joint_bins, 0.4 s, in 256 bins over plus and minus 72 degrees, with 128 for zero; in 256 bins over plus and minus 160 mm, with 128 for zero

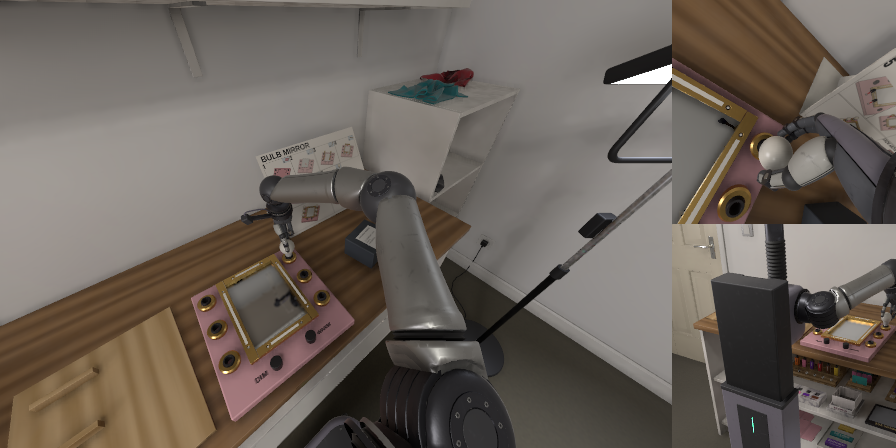R joints 116 38 45 73 -70 -66 46, 560 -233 88, -47 12 -88, 81 -34 -48, 50, tips 13 8 105, 20 71 105, 6 70 105, -8 34 56. Torso joints 702. Base. Head -40 43. Camera 115 -55 600, 56 -47 -68, -64 -76 0

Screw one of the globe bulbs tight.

120 133 143 128 131 128 36 157 128 128 128 128 128 128 128 128 128 128 128 128 128 128 128 128 128 128
